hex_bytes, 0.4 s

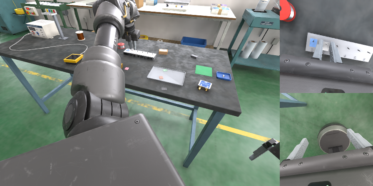R 362 398 103, 0 100 0, 40 0 -92, 110. L -48 371 867, 11 96 25, 92 0 -39, 19. Camera 1219, 0 67 74, 100 0 0

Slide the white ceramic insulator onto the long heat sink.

8008008008008008000007FB801817800800800E9B
